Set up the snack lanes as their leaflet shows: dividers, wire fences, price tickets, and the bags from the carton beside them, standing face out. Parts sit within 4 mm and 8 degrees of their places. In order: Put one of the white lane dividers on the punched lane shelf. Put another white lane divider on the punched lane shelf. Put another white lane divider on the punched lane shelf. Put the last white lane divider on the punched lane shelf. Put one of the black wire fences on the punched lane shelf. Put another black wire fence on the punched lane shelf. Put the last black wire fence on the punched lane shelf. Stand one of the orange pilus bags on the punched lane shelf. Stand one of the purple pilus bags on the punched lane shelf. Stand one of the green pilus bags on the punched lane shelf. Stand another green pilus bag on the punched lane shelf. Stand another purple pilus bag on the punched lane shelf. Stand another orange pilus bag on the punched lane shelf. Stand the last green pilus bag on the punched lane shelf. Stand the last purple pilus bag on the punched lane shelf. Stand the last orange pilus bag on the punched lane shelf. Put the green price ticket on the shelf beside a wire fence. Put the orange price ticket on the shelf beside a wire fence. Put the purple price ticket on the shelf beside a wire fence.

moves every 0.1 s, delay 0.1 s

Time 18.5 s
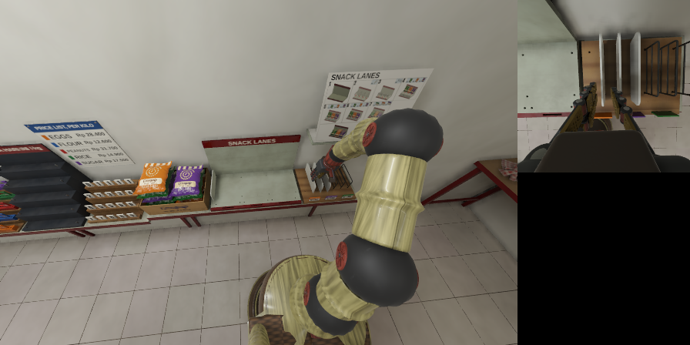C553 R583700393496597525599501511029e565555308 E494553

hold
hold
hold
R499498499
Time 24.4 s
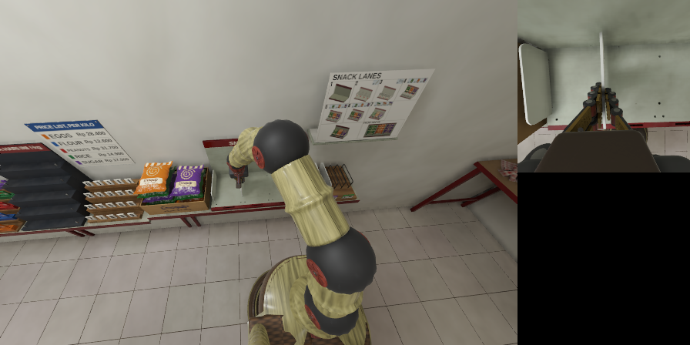C553 R477707390498597526599499510004e514562311 E494553

hold
hold
R501499499
R502501498
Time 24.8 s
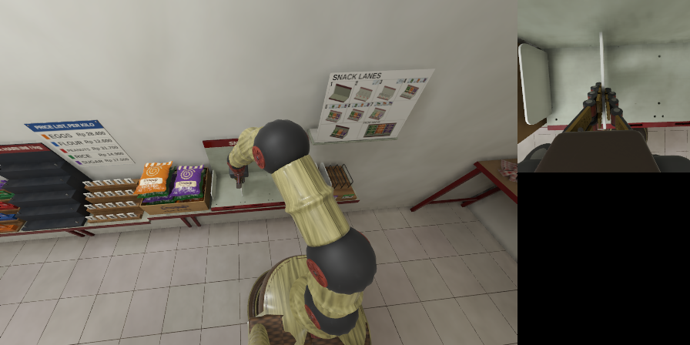C553 R477707390498597526599499510004e514562311 E494553

R502502498500500501500
R502503498
R502503498
R501503498
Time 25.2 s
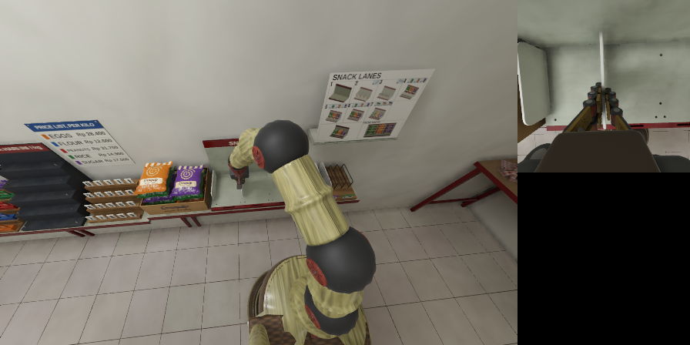C553 R477709389497597525599500510004e514562311 E494553

R501503499
R501503499
R501503499
R501503499
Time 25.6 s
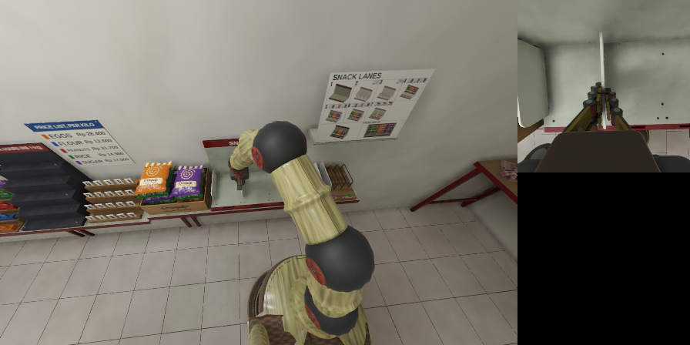C553 R477711389497597525599500510004e514564312 E494553

R501503499
R501503499
R501503499
R501503499
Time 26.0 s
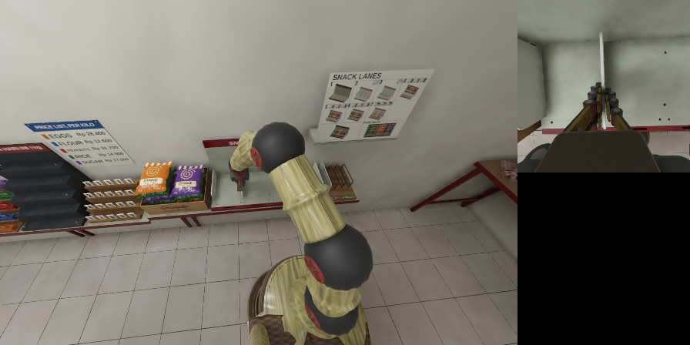C553 R477713389497597525599500510004e513565313 E494553

R501501499
hold
R502499499500500500523
hold
hold
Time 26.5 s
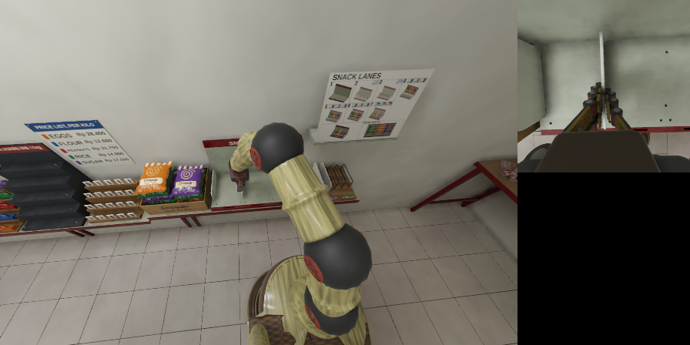C553 R477714389497597525599500510004e513566314 E494553

hold
hold
hold
hold
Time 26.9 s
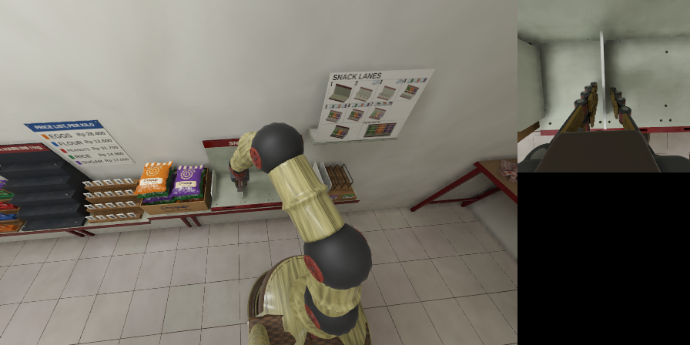C553 R477715389497597525599500510028e513566314 E494553

hold
hold
hold
hold
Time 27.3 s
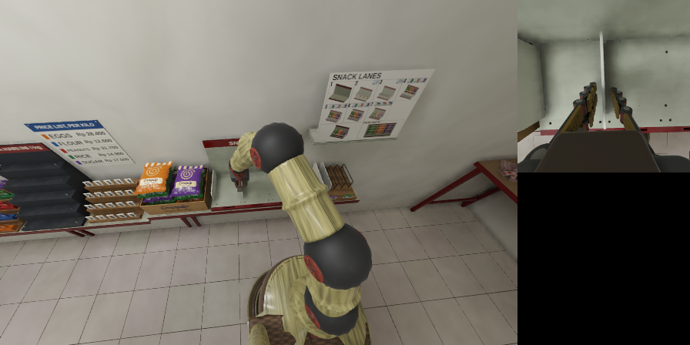C553 R477714389497597525599500510029e513566314 E494553

R501483494
R503468488
R507460485
R515463485
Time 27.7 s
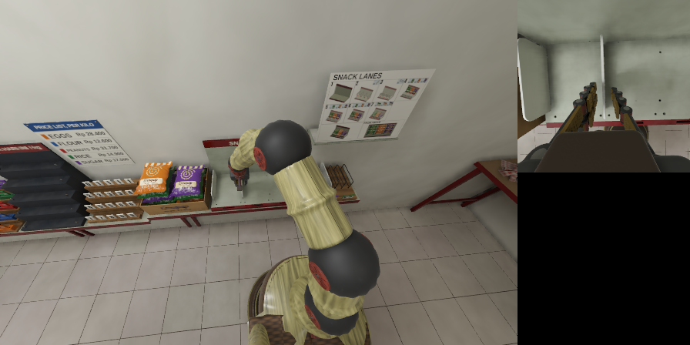C553 R478706386497597526599500511029e515561309 E494553

R531477493
R548493501
R557501505
R557500505
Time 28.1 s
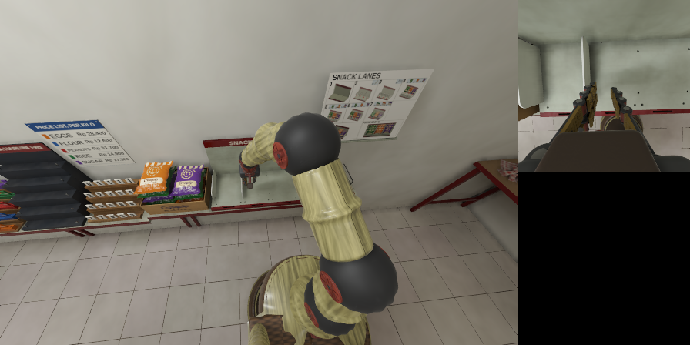C553 R493698385497597526599501511029e523553304 E494553

R556498503
R556498503
R556499503
R556499504
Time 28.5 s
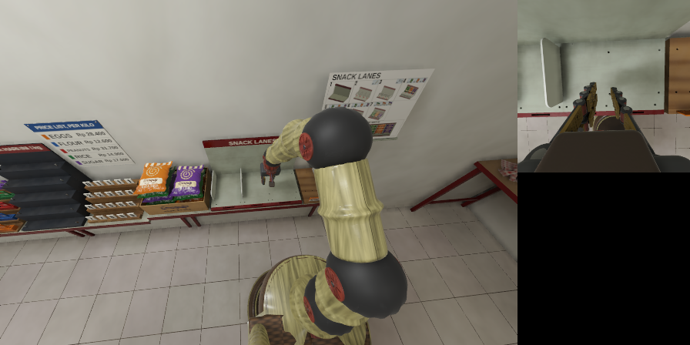C553 R517699387496597525599501511029e534551304 E494553

R557499504
R557499504
R556499503
R556499503
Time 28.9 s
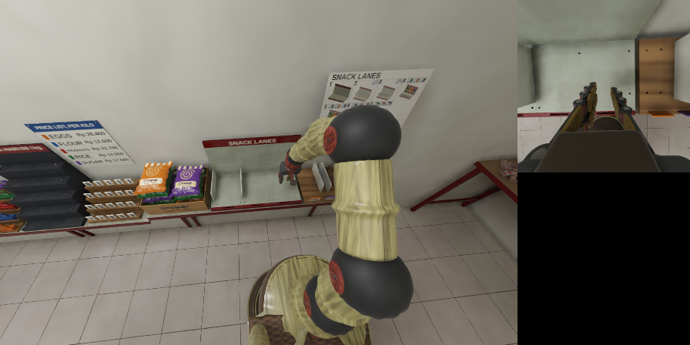C553 R541699389496597525599501511029e545551305 E494553

R557500503
R557500504
R556499504
R555499504
